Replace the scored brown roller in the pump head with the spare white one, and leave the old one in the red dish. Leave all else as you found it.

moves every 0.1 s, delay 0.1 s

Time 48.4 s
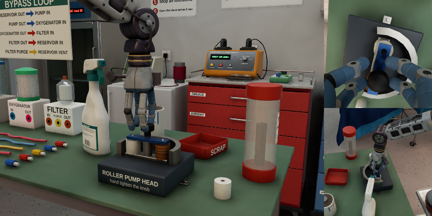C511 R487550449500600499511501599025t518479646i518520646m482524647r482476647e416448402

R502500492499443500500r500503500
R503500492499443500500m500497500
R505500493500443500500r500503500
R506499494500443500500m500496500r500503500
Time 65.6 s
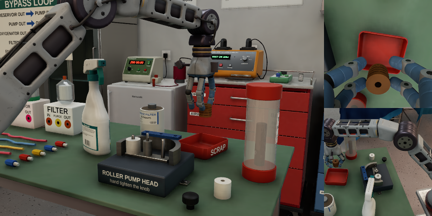C511 R532548499500600499552501585033t518476647i518525647m482525647r482474647e459479440

R502533503
R500519500r500507498
Rm500493498r500507498
hold
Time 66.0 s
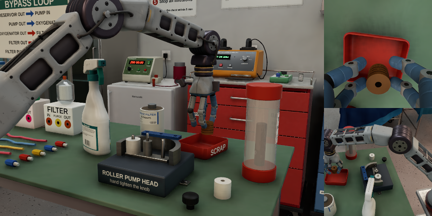C511 R533562501500600499554501584033t518476647i518525647m482526647r482475647e461483443

Rr500507498
hold
R500501499m500492498
R499510496500502500500
R497521494500503500500r500508498
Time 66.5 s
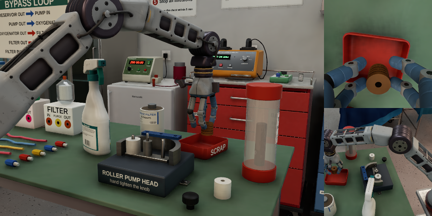C511 R533562501501600499554500584033t518476647i518525647m482526647r482475647e461483442

R498528495
R499527498500501500500
R500519499
R499511500m500491498
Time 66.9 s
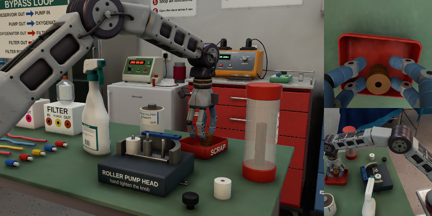C511 R533572499500600499556501583033t518476647i518525647m482526647r482475647e462484442

R500506500
R500506500
hold
Rm500491498
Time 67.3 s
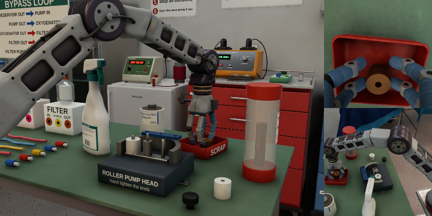C511 R532576499500600499556501583033t518476647i518525647m482525647r482475647e463485443

hold
Rr500509498
Rt500498500i500502500m500492498r500507498
Rt500495500i500505500m500497499r500503498
Rt500492500i500508500m500501499r500498498
Rm500502499r500497499
Rm500503499r500496499
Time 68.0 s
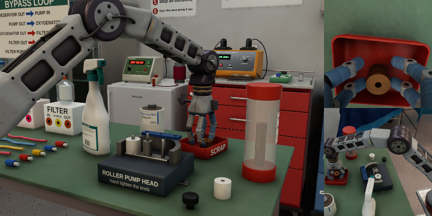C511 R532576499501600499556501583040t518472647i518528647m482526647r482474646e462485443

Rm500505500r500496500
R500499500m500505501r500496501
R500492500m500504501
R500483500r500498501
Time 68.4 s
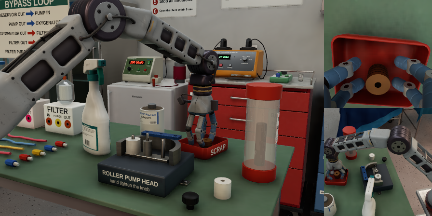C511 R532576499500600499556501583050t518467647i518533647m482530646r482469645e463485443

R500471499
R499463495m500501500
R496462481
R494469466
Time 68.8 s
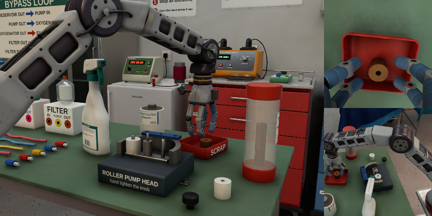C511 R532565498501600499556500583050t518467647i518533647m482532647r482467646e461482441

R492479454500499500500
R490487450
R490490448500499501500
R491491447500499501500
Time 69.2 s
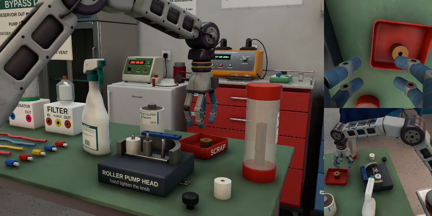C511 R529556482501600499555500583050t518467647i518533647m482533647r482467646e454470430

R493494446499498500500
R495497446
R499501447
R502503446500499500500
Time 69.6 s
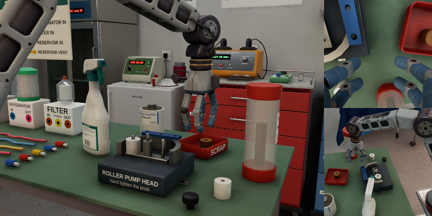C511 R526553460501600499553500585050t518467647i518533647m482533647r482467646e447461417

R505507447
R508510448500499500500
R509514450499499500500
R509518453499498500500
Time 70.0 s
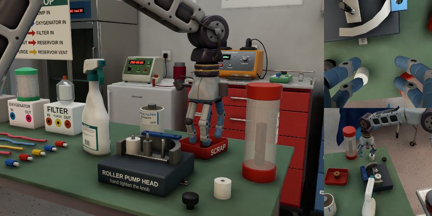C511 R528556438501600500552500585050t518467647i518533647m482533647r482467646e446458408

R506524467
R503527482
R501519494
hold
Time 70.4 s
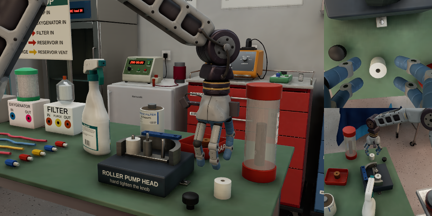C511 R531565424500600500551500586050t518467647i518533647m482533647r482467646e449459404

hold
hold
R502507501
R503515501
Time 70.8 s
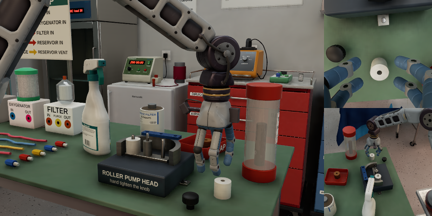C511 R531567424500600499551500586050t518467647i518533647m482533647r482467646e450460404

R503520501
R502517500
R501516500
R500514500
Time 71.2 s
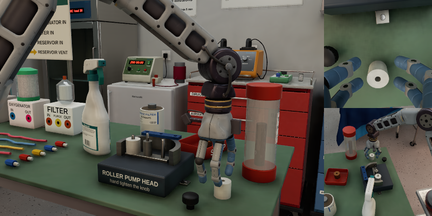C511 R532574424500600499551501586050t518467647i518533647m482533647r482467646e453462405

R499509500
hold
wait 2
Rt500503500i500496500m500497500r500503500
Rt500505500i500494500m500495500r500505500
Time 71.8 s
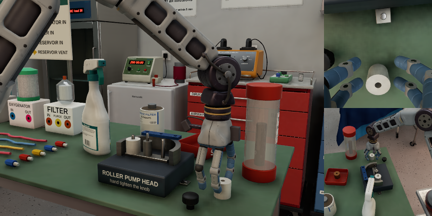C511 R532577424500600499551500586050t518467647i518533647m482533647r482468646e455463405

Rt500505500
Rt500505500i500494499m500495500r500505500
Rt500501500i500497499m500498500r500501500
Rt500505499i500492498m500493499r500507499
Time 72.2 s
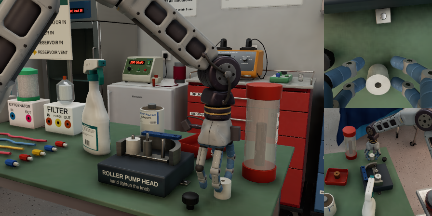C511 R532577424500600499551500586037t518473647i518526647m482527647r482473646e455463405

Rt500501500i500499500m500499500r500501500
Rt500502500i500498500m500497500r500503500
R500497500t500506498i500493498m500490497r500510497
R500491500t500510497i500486496m500483495r500517495
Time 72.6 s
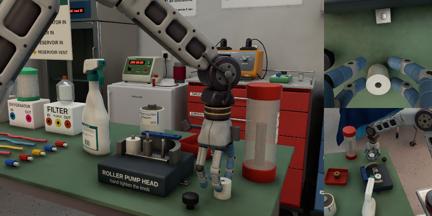C511 R532577424500600499551501586031t518476646i518523646m482526647r482474647e455463405

R500481500t500498501i500503501m500499500r500501500
R501471500
R500461500t500494502
R500454500m500498500r500502500
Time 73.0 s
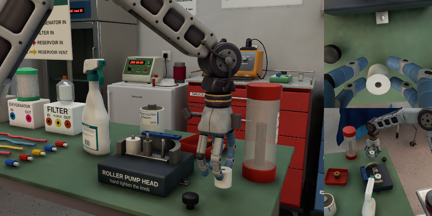C511 R532568424500600499551500586030t518476647i518522646m482526647r482474647e452461404

R498449501
R496449503m500497500
R487456509500499501500r500503500
R475468517500498501500m500497499
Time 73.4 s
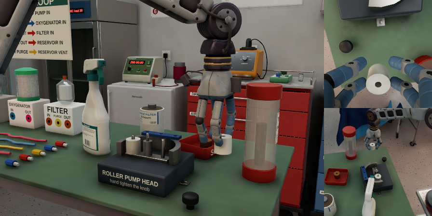C511 R531548425501600499551500586032t518476647i518524646m482526647r482474647e444457403

R464481524500498500500m500497499
R458492527500498500500r500504499
R457498528500498500500m500497499
R457500528500497501500m500496499
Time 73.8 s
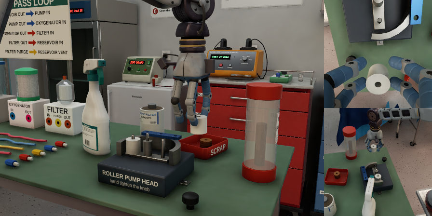C511 R516541434501600499548501588032t518476647i518524646m482526647r482474647e432452403

R458502527r500504499
R461507525500498501500
R471512518r500505499
R485518510501499500500r500505498
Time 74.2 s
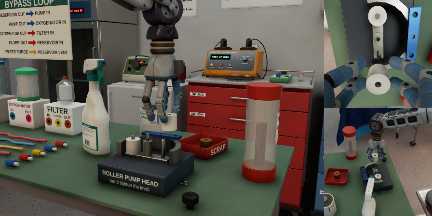C511 R499543445500600499545501589032t518476647i518524646m482526647r482474647e422449403

R496517503m500495499
hold
R500502500
Rr500505499
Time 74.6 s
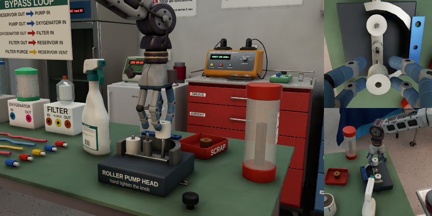C511 R497548446500600499545500589032t518476647i518524646m482526647r482475646e421449403

Rm500494498
hold
R500501500
R501503499r500506499
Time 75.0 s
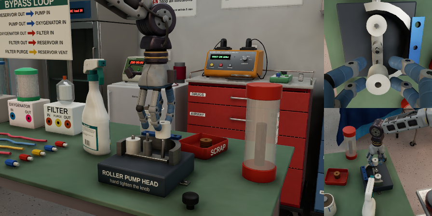C511 R497548446500600499545500589032t518476647i518524646m482525646r482474647e421449403

R501505499
R500506500
R500505500
R500504500m500494499r500507499
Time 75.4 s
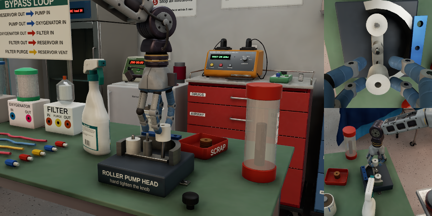C511 R497550446500600499545500589032t518476647i518524646m482525646r482474647e422449404

R500503500
R500502500
Rr500507498
hold
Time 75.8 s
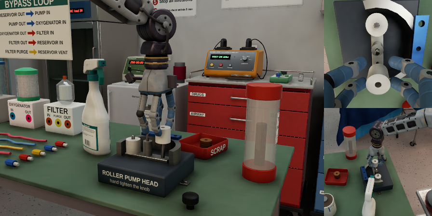C511 R497551446500600499545500589032t518476647i518524646m482525647r482475647e422449404

hold
R500506500r500507498
R500513500m500493498
R500517500
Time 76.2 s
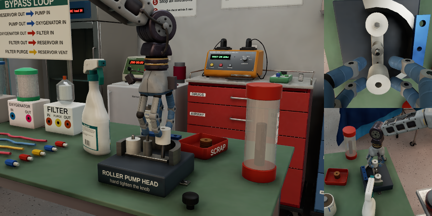C511 R497553446500600499545500589032t518476647i518524646m482526647r482475647e423450404

R500516500
R500516500m500492498
R500515500
R500512500
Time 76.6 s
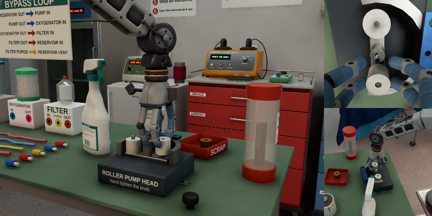C511 R497560446500600499545500589032t518476647i518524646m482525647r482475647e425450406

R500507500
R500504500
Rr500508498
hold
hold
